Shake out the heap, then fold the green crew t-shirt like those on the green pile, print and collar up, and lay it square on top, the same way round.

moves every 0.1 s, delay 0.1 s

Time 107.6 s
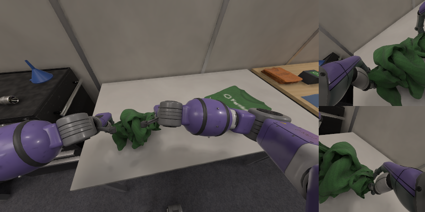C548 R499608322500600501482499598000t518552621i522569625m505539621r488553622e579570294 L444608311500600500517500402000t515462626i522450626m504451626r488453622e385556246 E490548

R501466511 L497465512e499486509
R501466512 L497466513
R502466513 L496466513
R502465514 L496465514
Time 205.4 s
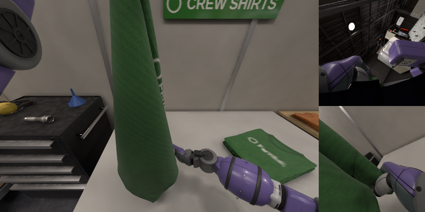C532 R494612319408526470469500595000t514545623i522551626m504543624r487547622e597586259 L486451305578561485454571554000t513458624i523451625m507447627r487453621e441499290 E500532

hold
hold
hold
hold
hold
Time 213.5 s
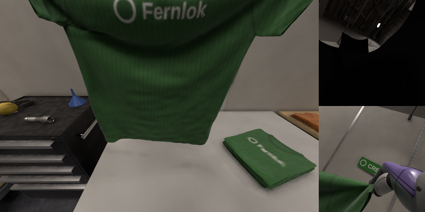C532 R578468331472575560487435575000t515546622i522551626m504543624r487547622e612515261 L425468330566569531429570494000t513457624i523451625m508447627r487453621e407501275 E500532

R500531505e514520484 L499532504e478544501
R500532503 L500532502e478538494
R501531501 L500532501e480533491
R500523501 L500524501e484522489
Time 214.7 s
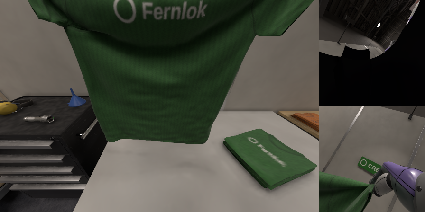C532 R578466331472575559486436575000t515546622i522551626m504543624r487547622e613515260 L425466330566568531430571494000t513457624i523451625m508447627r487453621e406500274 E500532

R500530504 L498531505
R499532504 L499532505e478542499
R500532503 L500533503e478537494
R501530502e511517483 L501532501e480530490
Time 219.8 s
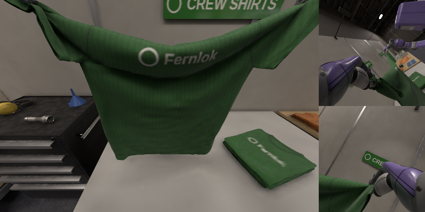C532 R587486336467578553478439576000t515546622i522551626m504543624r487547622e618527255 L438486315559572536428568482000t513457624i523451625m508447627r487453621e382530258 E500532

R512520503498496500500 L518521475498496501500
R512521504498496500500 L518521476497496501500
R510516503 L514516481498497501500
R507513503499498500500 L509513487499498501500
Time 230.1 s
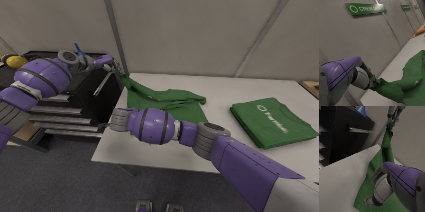C550 R462626323500600501491499600046t515516624i521577625m504577625r488578621e539580280 L441586384537588530444547432000t513457624i523450626m508447627r487453621e400555282 E505550

hold
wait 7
R501503500
R502508499e503498502
R503512498e504496504
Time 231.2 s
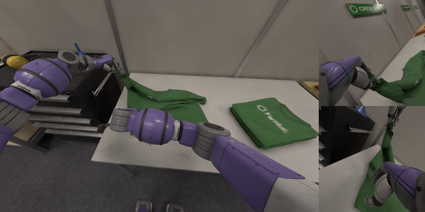C550 R462627323500600501491499600046t515516624i521577625m504577625r488578621e539580280 L441586384537588530444547432000t513457624i523450626m508447627r487453621e400555282 E505550

R504514498e504499502
R503516498499500500500e503503498
R502516498
R501516499
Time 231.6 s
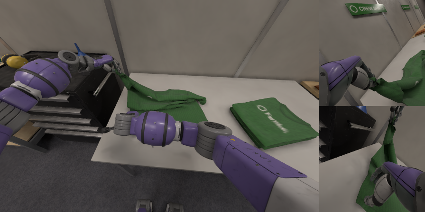C550 R464633322500600500491500600046t515516624i521577625m504577625r488578621e540581280 L441586384537588530444547432000t513457624i523450626m508447627r487453621e399555282 E505550

R501516500
R499512500
R499508500
R500506499
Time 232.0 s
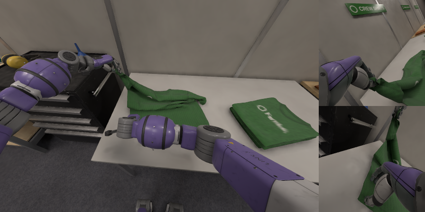C550 R464638322500600500491500600046t514516624i521577625m504577625r488578621e540582279 L441586384537588530444547432000t513457624i523450626m508447627r487453621e399555282 E505550

R501506499t501501501m500501501
Rt502501501
Ri501501501
Rm500502501
hold
Rt502503500i500497500m500498501r500498500
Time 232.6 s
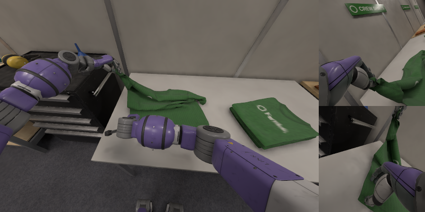C550 R464638322500600500491500600046t514516625i521577626m504577625r488578621e539582279 L441586384537588530444547432000t513457624i523450626m508447627r487453621e399555283 E505550

R501505499t501505500i500495500m500495500r500496500
R501503499i500494500r500496500
Rt501505500i500494500m500495500r500496500
R501503500t501505500i500494500m500495500r500496500
Rt500505500i500494500m500495500r500496500
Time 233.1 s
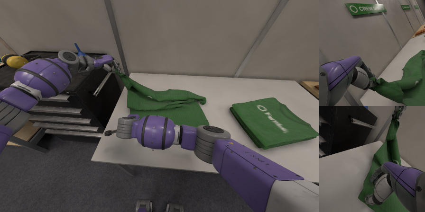C550 R464638322500600500491500600036t515520625i521571626m504571625r488573621e540582279 L441586384537588530444547432000t513457624i523450626m508447627r487453621e399555282 E505550

Rt500505500i500494500m500495500r500496500
Rt500505500i500494500m500495500r500496500
Rt500506500i500494500m500495500r500496500
Rt500506500i500493500m500495500r500496500
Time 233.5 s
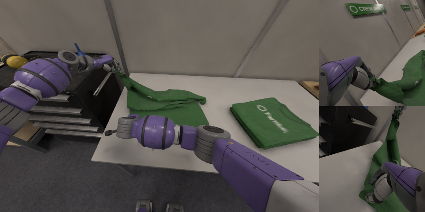C550 R464638322500600500491500600025t515525625i521564626m504565625r488567621e540582279 L441586384537588530444547432000t513457624i523450626m508447627r487453621e399555282 E505550

Rt500506499i500493499m500495500r500496500
Rt500506499i500493499m500495500r500496500
Rt500505500i500494500m500495500r500496500
Ri500495500m500495500r500496500
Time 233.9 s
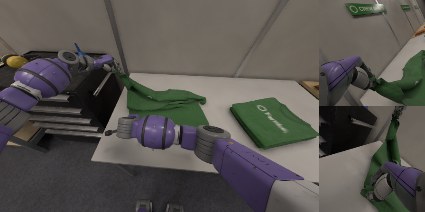C550 R464638322500600500491500600013t515530624i521558625m504559625r488563621e540582279 L441586384537588530444547432000t513457624i523450626m508447627r487453621e399555282 E505550

Rt500505500i500494500m500495500r500496500
Rt500506500i500493499m500495500r500496500
Rt500506500i500493498m500495500r500496500
Rm500495500r500496500
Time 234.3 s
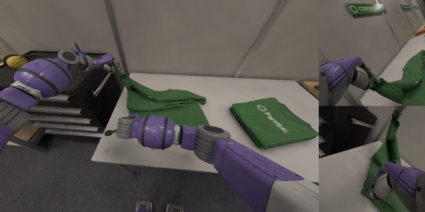C550 R464638322500600500491500600003t514534625i521552626m504553626r488557621e540582279 L441586384537588530444547432000t513457624i523450626m508447627r487453621e399555282 E505550

Rt501502499i500497499m500494500r500496500
Rt502517494i499490496m501496497r500491500
Rt503530488i498483493m501493495
Rt505538482i497478490m501491494r500495500
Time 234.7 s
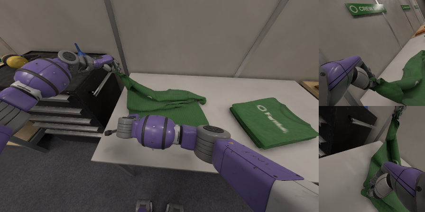C550 R464638322500600500491500600000t514535625i522550626m504550625r487550622e540582279 L441586384537588530444547432000t513457624i523450626m508447627r487453621e399555282 E505550

hold
hold
hold
R502492501 L500491500
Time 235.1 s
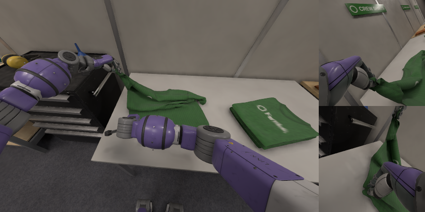C550 R464638322500600500491500600000t514536625i521549625m503549625r487547622e540582279 L441586384537588530444547432000t513457624i523450626m508447627r487453621e399555282 E505550

R504480502 L500481499500499499500
R506466504e509487511 L501471498500498498500
R509458504e512484514 L501465496501497497500
R512457504502498499500e514484513 L502462495501497497500
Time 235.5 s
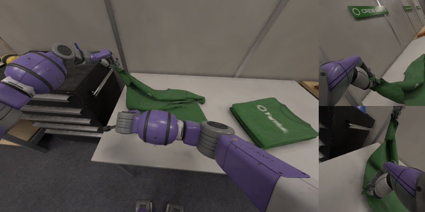C550 R466625323500600500491500600000t514537625i521549625m503549625r488547622e543578283 L442575383538587532446549431000t513457624i523450626m508447627r487453621e396551281 E505550

R515459503503497499500e516485512 L502463495500497498500
R519459504503496498500e519483511 L502462494501497498500
R522459504504495498500e522483510 L503463492501498497500
R525460504504495498500e524482509 L503463491501498497500
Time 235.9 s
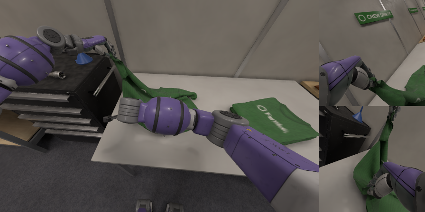C550 R473610325502600505486495599000t514537624i521550625m503549625r488547622e549573286 L442561381539585534451551430000t513457624i523450626m508447627r487453621e393546279 E505550

R527462504504496498500e526483507 L503464491500497497500
R529463504505495498500e528482506 L503463491500497497500
R531464503505495497500e529481504 L503464490501497497500
R531464502504495497500 L504466489501497498500
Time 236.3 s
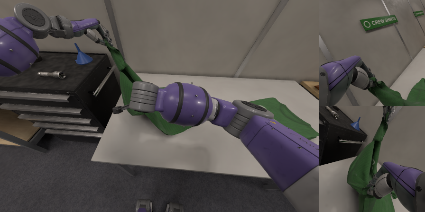C550 R485593326504599513479488597000t514537624i521550625m503549625r488547622e561565289 L444545377542583536456554428000t513457624i523450626m508447627r487453621e390540277 E505550

R530464501504495498500 L504467489501497498500
R531465501504496498500 L504469490500498497500
R530466500504496498500 L504470490500498497500e496488495
R531467500504496498500 L504471489501498498500
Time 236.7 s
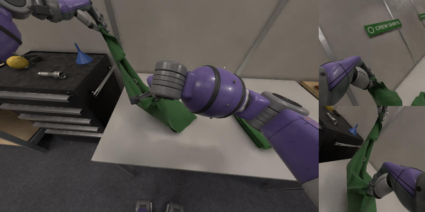C550 R500576327506598520471482594000t514537624i521550625m503549625r488547622e576556289 L446530373543581539461556427000t513457624i523450626m508447627r487453621e388534274 E505550

R532467500504495498500 L505472488501498498500
R534468499504495498500e533479489 L505473488500497498500
R535468499504496498500 L505473489500497498500
R535468499504496498500 L505474488501498498500
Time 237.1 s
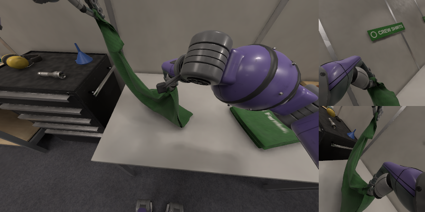C550 R514562327507596527464477590000t514537624i521550625m503549625r488547622e590548284 L448518368544580541465558426000t513457624i523450626m508447627r487453621e387530273 E505550

R535469499504496498500 L505475487501498498500
R535469499504496498500 L505476487500498498500
R536469498504495498500 L506475487500498498500
R536469498505495498500 L507475487501497498500
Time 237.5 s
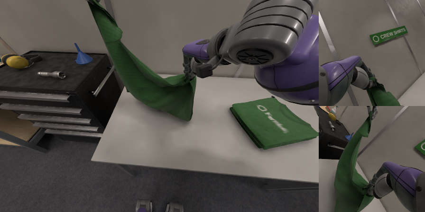C550 R529549326507594533457473586000t514537624i521550625m503549625r488547622e603541275 L450507362545578543469559426000t513457624i523450626m507447627r487453621e386527272 E505550

R535469498504496498500 L507475487501497498500
R535469499504496498500 L506474487501498498500e501489500
R534468499504496498500 L506474487500498498500e501489500
R533468498504496498500e519486472 L506474486500498498500e501488502
